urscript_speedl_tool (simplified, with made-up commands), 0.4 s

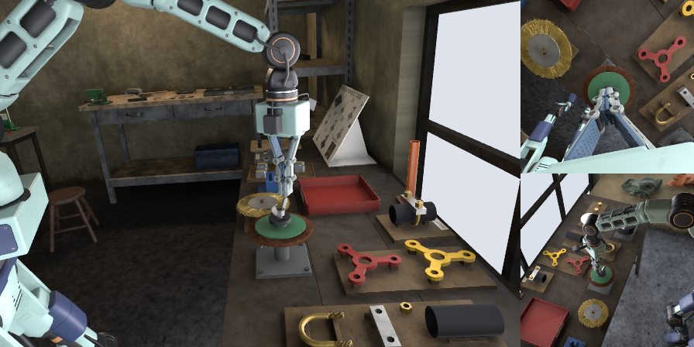R 35 293 708, -1 100 0, 84 1 -54, 0. Base. Camera 471, -2 34 94, 100 7 0

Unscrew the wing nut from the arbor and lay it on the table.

speedl(in_tool([-0.044, -0.006, 0.033, 0.00, 0.00, 0.09]), a=5)
rq_move(183)
set_base([0.000, 0.000, 0.000])
